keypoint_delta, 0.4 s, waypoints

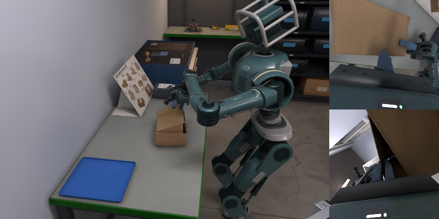R 46 744 1382, -16 6 -99, 34 94 0, 7. L 78 695 1305, -17 94 30, 5 -30 95, 0. Base. Camera 863, -1 48 88, 100 1 0

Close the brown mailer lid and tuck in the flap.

R501504500502501499499493499 L487527481500499499500499499 B500500500
